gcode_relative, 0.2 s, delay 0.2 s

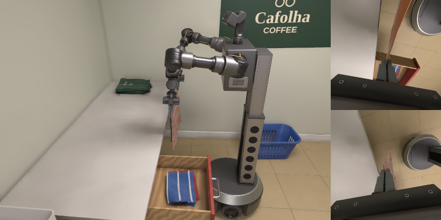R 483 -224 977, 4 -1 -100, -100 -1 -4, 2. L 479 231 970, 4 25 -97, -100 -1 -4, 2. Base. Camera 265 1600 1723, 16 -87 -46, -99 -16 -4

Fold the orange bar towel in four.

T1 G91 G1 X18.3 Y-0.4 Z-14.2 A0.0 B-0.7 C-0.1 S0.0
T2 G91 G1 X18.0 Y0.6 Z-15.3 A-0.2 B-0.5 C0.1 S0.0
